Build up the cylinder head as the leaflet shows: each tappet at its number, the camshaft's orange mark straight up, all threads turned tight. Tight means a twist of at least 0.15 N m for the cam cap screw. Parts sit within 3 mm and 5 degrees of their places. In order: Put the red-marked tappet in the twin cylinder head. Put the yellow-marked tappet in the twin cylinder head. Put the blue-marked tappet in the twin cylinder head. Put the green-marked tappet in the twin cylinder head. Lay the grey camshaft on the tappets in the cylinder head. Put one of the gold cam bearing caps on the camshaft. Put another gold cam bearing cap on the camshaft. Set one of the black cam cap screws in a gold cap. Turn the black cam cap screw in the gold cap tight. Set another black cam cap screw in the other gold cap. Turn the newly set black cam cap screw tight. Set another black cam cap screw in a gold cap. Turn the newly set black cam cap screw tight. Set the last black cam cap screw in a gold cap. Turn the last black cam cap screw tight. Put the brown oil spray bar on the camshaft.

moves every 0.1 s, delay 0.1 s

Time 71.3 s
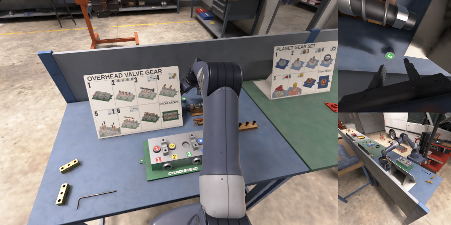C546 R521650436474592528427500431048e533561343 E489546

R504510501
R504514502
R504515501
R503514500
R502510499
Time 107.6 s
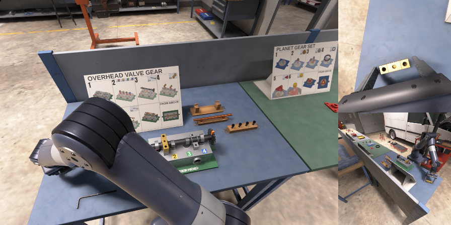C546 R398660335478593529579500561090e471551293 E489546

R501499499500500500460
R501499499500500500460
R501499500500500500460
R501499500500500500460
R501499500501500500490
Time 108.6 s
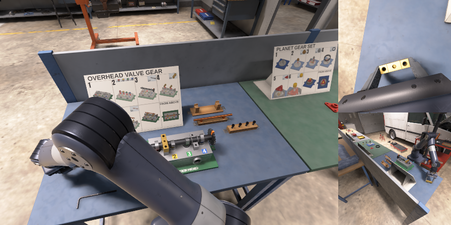C546 R398660335478593529579500561070e471551293 E489546

hold
R501499499
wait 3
R502496500
R504491500500501500500
R510484501499503500500
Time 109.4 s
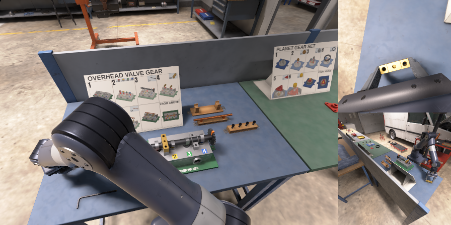C546 R399658335478593529580500561070e472550293 E489546

R518478503497507500500
R531472505496512500500
R542469506495516500500
R550469507494520499500
R555471507494524498500
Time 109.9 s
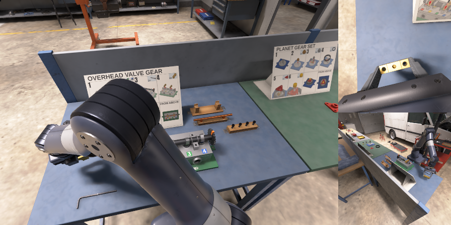C546 R416644337485595527592504540070e486539291 E489546

R559474508494527498500
R559477508494528498500
R562479508495531498500
R562481508496531497500
R562483509497532497500
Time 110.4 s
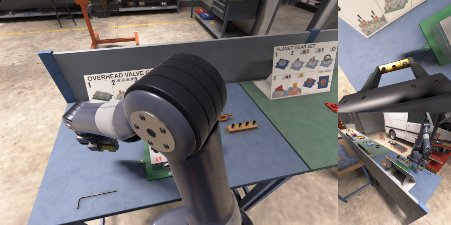C546 R445633340499598522600503492070e502531288 E489546

R562484509498532496500
R564486509499532495500
R565488509500533495500
R564490509501532495500
R565491509503531495500
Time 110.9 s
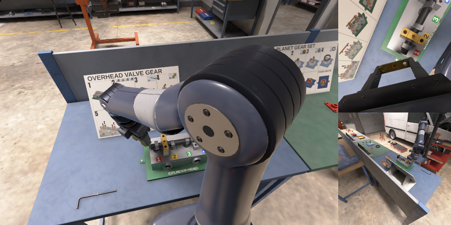C546 R482625345518597514574496433070e519525283 E489546

R565494509504529495500
R564497509504527495500
R564500510504525494500
R561503509504522494500
R552507508504518496500
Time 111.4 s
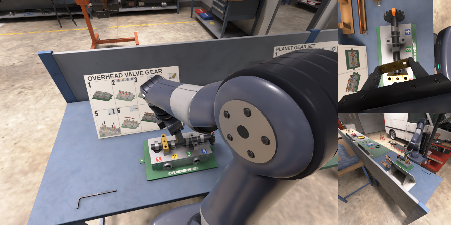C546 R515625349532594509533498406070e526524280 E489546

R541509506503513497500
R526508504502508497500
R514507502501504498500
hold
R502501501
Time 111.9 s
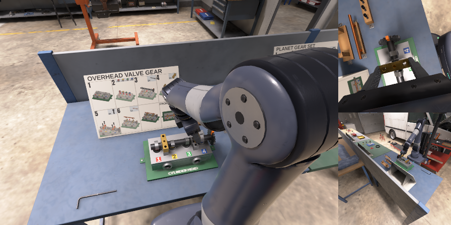C546 R528628351536593507520500402070e527525282 E489546

hold
hold
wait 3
R499500499
hold
hold
